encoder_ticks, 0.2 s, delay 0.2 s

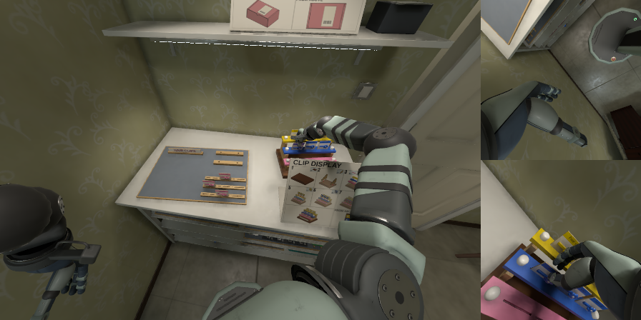R joints 117 61 29 65 27 0 -46, 570 -590 160, 9 -2 -100, 85 -52 9, 14, tips 12 26 104, 19 53 105, 6 53 105, -8 34 55. L joints 162 23 41 133 70 -51 -32, 265 248 337, -71 44 -55, -62 0 79, 81, tips 13 10 103, 18 -89 104, 3 -90 105, -11 -90 102. Torso joints 826. Base. Head -26 47. Camera 126 -37 718, 61 -29 -73, -43 -90 0
3379,2738,2381,2791,2355,2052,1529,14,12,26,104,19,53,105,6,53,105,-8,34,55,3891,2314,2510,3566,2845,1472,1690,81,13,10,103,18,-89,104,3,-90,105,-11,-90,102,826,0,0,2048,1755,2583

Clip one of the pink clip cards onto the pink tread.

3396,2782,2374,2855,2291,2145,1511,14,12,26,104,19,53,105,5,53,105,-9,34,55,3891,2314,2510,3567,2844,1471,1690,81,13,10,103,18,-89,104,3,-89,105,-11,-90,102,826,0,0,2048,1755,2583
